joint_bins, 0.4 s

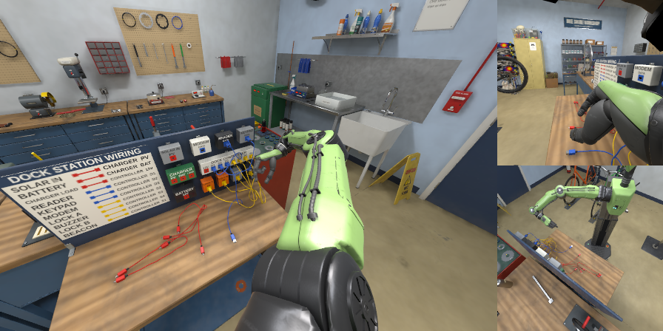R joints -41 95 44 103 96, 305 -542 289, -13 65 -75, 79 52 31, 16, tips 15 25 125, 15 69 126, 7 43 74, -10 40 66. Torso joints 829. Base. Head -60 36. Camera 94 -76 720, 41 -70 -58, -86 -50 0

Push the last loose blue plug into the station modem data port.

128 128 129 128 128 42 128 128 128 128 128 128 128 128 128 128 128 128 128 119 128 142 128 128
